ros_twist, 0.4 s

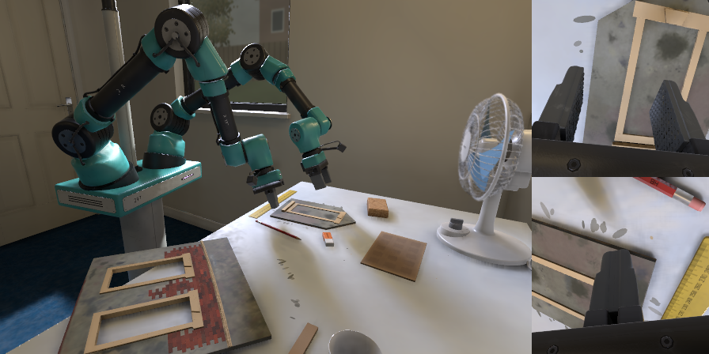R 603 -48 50, 40 -16 -90, -91 -18 -37, 0. L 734 87 98, 42 -6 -91, -14 -99 0, 58. Camera 864 -856 396, -33 90 -29, 94 34 1

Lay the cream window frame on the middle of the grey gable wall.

right_twist: {linear: {x: -0.109, y: -0.156, z: 0.124}, angular: {x: 0.00, y: 0.01, z: 0.00}}
right_gripper: {position: 0.047}
left_twist: {linear: {x: -0.031, y: 0.051, z: 0.069}, angular: {x: 0.00, y: 0.00, z: 0.00}}
left_gripper: {position: 0.070}
